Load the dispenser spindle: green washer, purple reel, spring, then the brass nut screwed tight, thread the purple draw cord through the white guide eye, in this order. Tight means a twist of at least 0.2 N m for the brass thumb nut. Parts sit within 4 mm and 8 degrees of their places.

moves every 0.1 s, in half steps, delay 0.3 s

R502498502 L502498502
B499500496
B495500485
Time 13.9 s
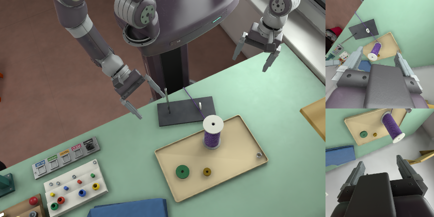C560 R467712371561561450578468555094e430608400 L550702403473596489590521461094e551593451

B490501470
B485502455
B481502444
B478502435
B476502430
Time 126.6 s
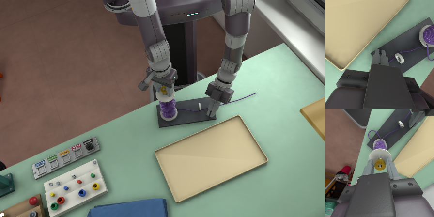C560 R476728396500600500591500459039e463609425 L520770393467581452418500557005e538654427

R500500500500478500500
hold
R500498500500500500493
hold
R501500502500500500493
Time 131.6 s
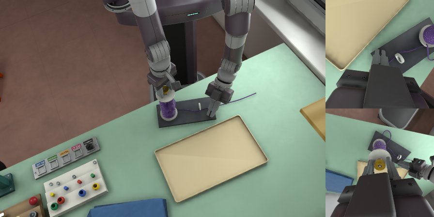C560 R476728396500600500563500578038e463609425 L520770393467581452418500557005e538654427

R502500499502394499500
R502498499500394500500
R501498502500394500500
R501500502500394500500
R500500500499394498500
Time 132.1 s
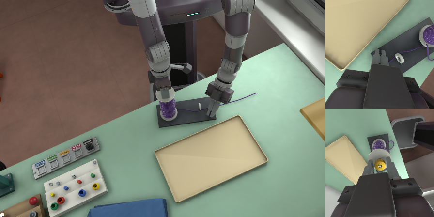C560 R476728396500600500479500598038e463609425 L520770393467581452418500557005e538654427

R500498500502394499500
R500498500502394499500
R501500502500394500500
R501500502500394500500
R502498499500400500500
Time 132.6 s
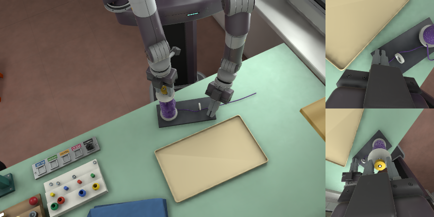C560 R476728396500600500406500535038e463609425 L520770393467581452418500557005e538654427

R500498500500438500500
hold
hold
R502500499500500500462
hold
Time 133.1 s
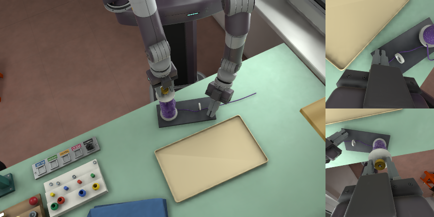C560 R476728396500600500409500459038e463609425 L520770393467581452418500557005e538654427

hold
hold
R501500502500508500500
R501500502500546500500
R501500502500584500500
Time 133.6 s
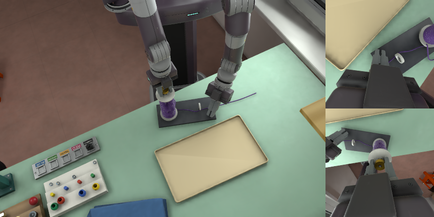C560 R476728396500600500409500459029e463609425 L520770393467581452418500557005e538654427

R501500502500602500500
R501498502500606500500
R501498502500608500500
R501498502501608502500
R501498502501606502500
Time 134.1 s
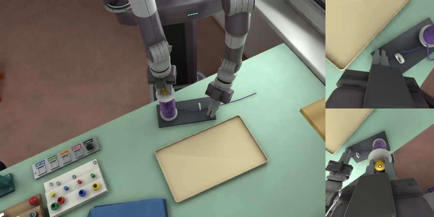C560 R476728396500600500402500520029e463609425 L520770393467581452418500557005e538654427

R501498502501606502500
R501498502501606502500
R501498502501606502500
R501498502501606502500
R500498500501608502500
